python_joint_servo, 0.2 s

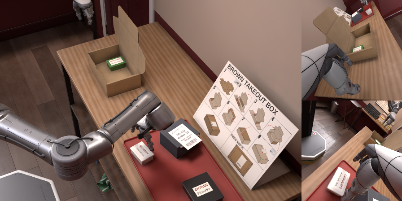R joints 61 75 -58 89 126 -79 -78, 597 -389 116, 0 0 -100, -18 98 0, 70, tips 9 -8 134, 16 110 135, 6 47 80, -11 44 71. L joints 93 81 -119 78 -17 51 92, 645 400 167, 2 -5 -100, -42 90 -6, 38, tips 12 -13 134, 16 -88 136, 6 -47 80, -11 -44 71. Torso joints 715. Base. Camera 201 -1337 1333, 30 65 -70, 90 -43 -1
right.servo_j([1.073, 1.316, -1.017, 1.546, 2.206, -1.383, -1.362])
right.gripper.move(0.070)
right.move_thumb(0.009, -0.008, 0.134)
right.move_index(0.016, 0.110, 0.135)
right.move_middle(0.006, 0.047, 0.080)
right.move_ring(-0.011, 0.044, 0.071)
left.servo_j([1.622, 1.416, -2.079, 1.367, -0.292, 0.882, 1.597])
left.gripper.move(0.038)
left.move_thumb(0.012, -0.013, 0.134)
left.move_index(0.016, -0.088, 0.136)
left.move_middle(0.006, -0.047, 0.080)
left.move_ring(-0.011, -0.044, 0.071)
torso.move(0.715)
base.move(0.000, 0.000, 0.000)

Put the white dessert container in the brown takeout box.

right.servo_j([1.028, 1.275, -1.062, 1.515, 2.180, -1.321, -1.418])
right.move_thumb(0.010, -0.008, 0.134)
right.move_index(0.016, 0.110, 0.134)
right.move_middle(0.007, 0.047, 0.080)
left.servo_j([1.618, 1.414, -2.078, 1.366, -0.291, 0.879, 1.595])
left.move_thumb(0.013, -0.013, 0.134)
left.move_index(0.016, -0.089, 0.136)
torso.move(0.717)
